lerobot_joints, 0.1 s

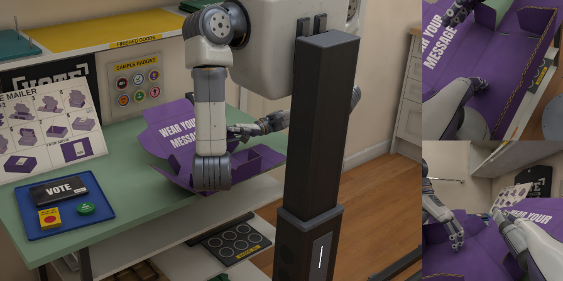R joints -1 19 -17 65 111 -69 -80, 354 -86 872, -24 76 -60, 62 60 51, 30, tips 55 104 74, 27 144 97, 4 153 102, -18 142 101, -40 122 86. L joints -24 15 -35 111 -9 -59 13, 247 72 846, -19 11 -98, -88 43 21, 96, tips 18 21 118, 21 -114 119, 4 -115 120, -12 -116 116, -28 -112 97. Torso joints 927. Base. Camera -900 934 1766, 71 -53 -47, -59 -80 0
{"right_j1.pos": -1.3, "right_j2.pos": 19.1, "right_j3.pos": -17.3, "right_j4.pos": 65.4, "right_j5.pos": 111.2, "right_j6.pos": -69.3, "right_j7.pos": -80.0, "right_grip.pos": 31, "right_thumb_x.pos": 55.4, "right_thumb_y.pos": 103.7, "right_thumb_z.pos": 74.2, "right_index_x.pos": 26.9, "right_index_y.pos": 143.8, "right_index_z.pos": 97.0, "right_middle_x.pos": 3.9, "right_middle_y.pos": 153.3, "right_middle_z.pos": 101.6, "right_ring_x.pos": -17.6, "right_ring_y.pos": 142.3, "right_ring_z.pos": 100.9, "right_little_x.pos": -39.9, "right_little_y.pos": 122.3, "right_little_z.pos": 85.7, "left_j1.pos": -24.4, "left_j2.pos": 15.0, "left_j3.pos": -34.6, "left_j4.pos": 111.3, "left_j5.pos": -8.9, "left_j6.pos": -59.1, "left_j7.pos": 13.4, "left_grip.pos": 100, "left_thumb_x.pos": 18.2, "left_thumb_y.pos": 21.5, "left_thumb_z.pos": 117.8, "left_index_x.pos": 21.1, "left_index_y.pos": -114.3, "left_index_z.pos": 119.0, "left_middle_x.pos": 4.3, "left_middle_y.pos": -114.7, "left_middle_z.pos": 120.1, "left_ring_x.pos": -12.4, "left_ring_y.pos": -115.6, "left_ring_z.pos": 116.3, "left_little_x.pos": -28.1, "left_little_y.pos": -112.2, "left_little_z.pos": 96.6, "t1.pos": 926.6, "forward.pos": 0.0, "left.pos": 0.0, "turn_left.pos": 0.0}

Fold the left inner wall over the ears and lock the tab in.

{"right_j1.pos": -4.8, "right_j2.pos": 19.6, "right_j3.pos": -16.8, "right_j4.pos": 68.4, "right_j5.pos": 110.9, "right_j6.pos": -68.4, "right_j7.pos": -80.2, "right_grip.pos": 31, "right_thumb_x.pos": 56.2, "right_thumb_y.pos": 104.2, "right_thumb_z.pos": 74.3, "right_index_x.pos": 26.9, "right_index_y.pos": 143.7, "right_index_z.pos": 96.2, "right_middle_x.pos": 3.8, "right_middle_y.pos": 153.4, "right_middle_z.pos": 101.5, "right_ring_x.pos": -17.8, "right_ring_y.pos": 144.7, "right_ring_z.pos": 97.4, "right_little_x.pos": -39.8, "right_little_y.pos": 121.8, "right_little_z.pos": 85.9, "left_j1.pos": -23.7, "left_j2.pos": 14.8, "left_j3.pos": -34.3, "left_j4.pos": 110.1, "left_j5.pos": -7.6, "left_j6.pos": -61.2, "left_j7.pos": 13.0, "left_grip.pos": 100, "left_thumb_x.pos": 18.3, "left_thumb_y.pos": 21.2, "left_thumb_z.pos": 117.8, "left_index_x.pos": 21.1, "left_index_y.pos": -114.0, "left_index_z.pos": 119.3, "left_middle_x.pos": 2.9, "left_middle_y.pos": -106.4, "left_middle_z.pos": 123.0, "left_ring_x.pos": -12.4, "left_ring_y.pos": -115.6, "left_ring_z.pos": 116.8, "left_little_x.pos": -28.1, "left_little_y.pos": -112.4, "left_little_z.pos": 96.9, "t1.pos": 926.1, "forward.pos": 0.1, "left.pos": 0.2, "turn_left.pos": 0.0}
